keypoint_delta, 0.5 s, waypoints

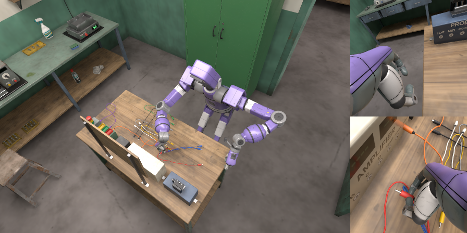R -222 1563 773, 26 90 -35, -71 42 56, 0, tips 18 36 105, 19 56 107, 7 45 62, -11 43 56. L 245 1483 627, -23 97 5, 21 0 98, 13, tips 17 -28 106, 17 -67 108, 6 -43 74, -10 -40 66. Base. Camera 2427, -6 81 58, 100 8 0

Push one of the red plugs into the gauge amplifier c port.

R490506486t502517491i504483488m500500500r500500500 L501500499500501504498501496t500500500i499500500m500500500r500500500 B500500500
